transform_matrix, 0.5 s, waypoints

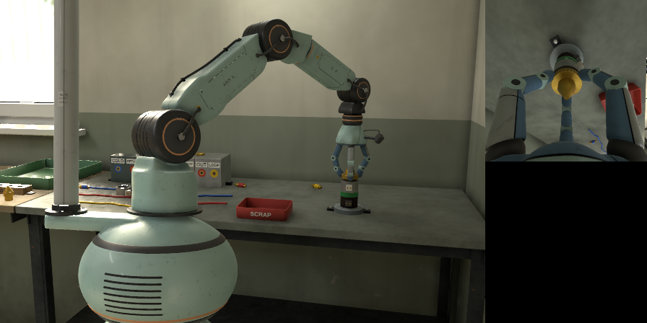R 443 -424 118, 0 0 -100, -46 89 0, 44, tips 0 -29 146, 27 15 147, -26 16 146. Base. Camera -1098 -354 422, 97 16 -17, 17 -99 0
matrix: -0.890 -0.456 0.001 0.443 -0.456 0.890 0.002 -0.424 -0.002 0.002 -1.000 0.118; gripper: 0.044; thumb: 0.000 -0.029 0.146; index: 0.027 0.015 0.147; middle: -0.026 0.016 0.146
base: 0.000 0.000 0.000

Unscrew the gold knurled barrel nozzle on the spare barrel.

matrix: -0.938 0.347 0.003 0.443 0.347 0.938 -0.001 -0.424 -0.003 0.000 -1.000 0.117; gripper: 0.057; thumb: 0.000 -0.036 0.146; index: 0.032 0.019 0.147; middle: -0.032 0.019 0.146
